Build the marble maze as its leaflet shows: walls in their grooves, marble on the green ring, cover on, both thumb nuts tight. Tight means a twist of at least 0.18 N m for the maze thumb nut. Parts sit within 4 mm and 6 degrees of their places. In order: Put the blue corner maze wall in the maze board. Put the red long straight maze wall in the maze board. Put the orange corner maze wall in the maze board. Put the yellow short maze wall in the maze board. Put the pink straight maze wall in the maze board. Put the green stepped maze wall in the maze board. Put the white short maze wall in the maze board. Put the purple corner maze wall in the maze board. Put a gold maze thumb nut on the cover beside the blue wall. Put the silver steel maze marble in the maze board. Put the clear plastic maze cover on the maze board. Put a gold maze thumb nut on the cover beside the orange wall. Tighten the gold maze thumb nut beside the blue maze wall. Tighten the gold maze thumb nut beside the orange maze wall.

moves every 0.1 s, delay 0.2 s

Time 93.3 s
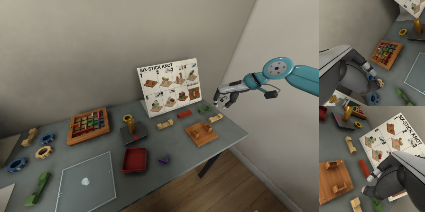C541 R568581344500600501415500553007t515531625i515562626m506544574e623539271 L396551274499600499499499400007t515469624i516438625m506456574e363549204 E486541

L546520519501526499500e505520542
L546521520500525499500e509525548
L548522518500525499500
L551524515501525500500
L553525510501525500500
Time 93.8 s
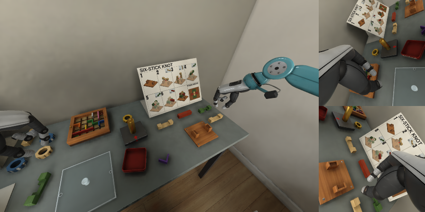C541 R568581344500600500415500553007t515531625i515562626m506544574e623539271 L421563283500600499455499411007t515469624i516438625m506456574e365555221 E486541

L554527506500525499500
L553527504500524499500
L552526502500524499500
L551525504501524500500
L550524508501525500500
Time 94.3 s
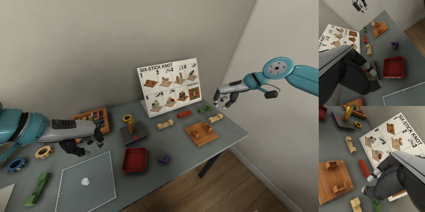C541 R568581344500600501415500553007t515531625i515562626m506544574e623539271 L449577287500600499420499439007t515469624i516438625m506456574e377568243 E486541

L550523511500525499500
L550524512500524499500
L549524511500524499500
L549523511501524499500
L549523511501524500500
